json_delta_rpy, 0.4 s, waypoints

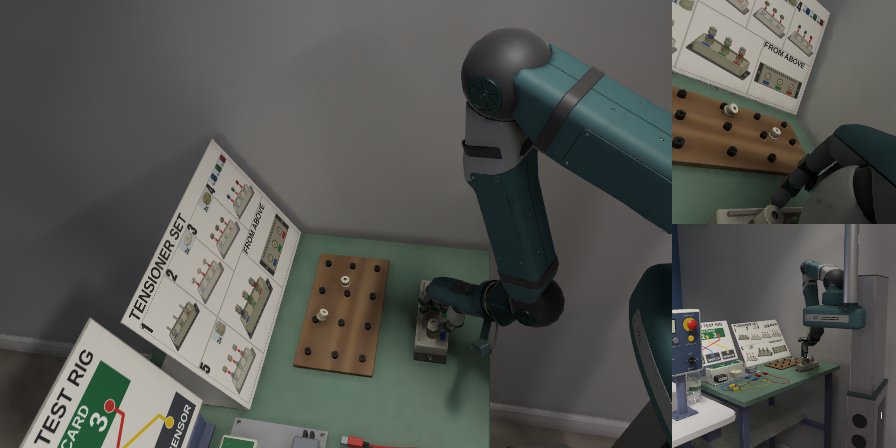R 348 -233 938, 21 -4 -98, 62 -76 17, 9, tips 9 31 123, 17 64 125, 7 45 62. Camera 476 310 1824, 4 -66 -75, -100 1 -6

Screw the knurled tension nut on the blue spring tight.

{"arm": {"position": {"x": 0.9, "y": 1.6, "z": -0.4}, "rotation": {"roll": -8.0, "pitch": 8.3, "yaw": 11.4}, "grip": 0.13, "thumb": {"thumb_x": 4.5, "thumb_y": -3.1, "thumb_z": 1.0}, "index": {"index_x": -1.0, "index_y": 2.0, "index_z": 0.0}, "middle": {"middle_x": 0.0, "middle_y": -1.3, "middle_z": 8.5}}}
